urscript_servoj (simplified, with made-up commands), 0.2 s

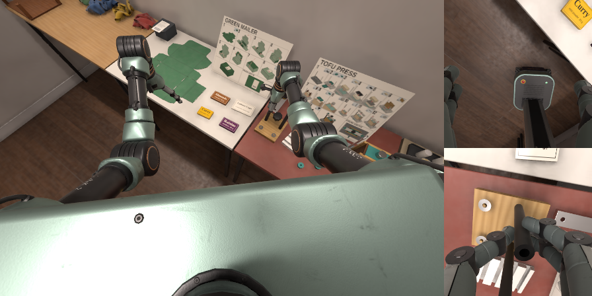R joints 37 8 50 6 -87 23, 602 -312 129, 0 0 -100, 88 -48 -1, 6, tips 0 -10 145, 12 13 146, -12 13 146. L joints 37 -6 76 -5 -113 92, 590 194 265, 0 0 -100, 0 -100 0, 126, tips 0 75 145, 12 -74 147, -12 -74 147. Torso joints 945. Base. Camera 114 -7 832, 39 -4 -92, -11 -99 0
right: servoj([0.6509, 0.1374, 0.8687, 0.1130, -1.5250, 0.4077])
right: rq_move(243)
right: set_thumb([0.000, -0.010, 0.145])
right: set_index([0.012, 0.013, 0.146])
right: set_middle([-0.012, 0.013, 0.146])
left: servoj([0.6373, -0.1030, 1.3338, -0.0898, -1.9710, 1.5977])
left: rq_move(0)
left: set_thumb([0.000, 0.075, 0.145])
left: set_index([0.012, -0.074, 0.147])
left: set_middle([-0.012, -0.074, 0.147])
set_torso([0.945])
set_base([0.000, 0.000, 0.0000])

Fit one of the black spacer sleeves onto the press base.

right: servoj([0.6506, 0.1375, 0.8700, 0.1131, -1.5258, 0.4078])
right: rq_move(255)
right: set_thumb([0.000, 0.004, 0.138])
right: set_index([0.012, 0.002, 0.142])
right: set_middle([-0.012, 0.003, 0.142])
left: servoj([0.6370, -0.1029, 1.3346, -0.0897, -1.9714, 1.5977])
set_base([0.000, 0.000, 0.0003])
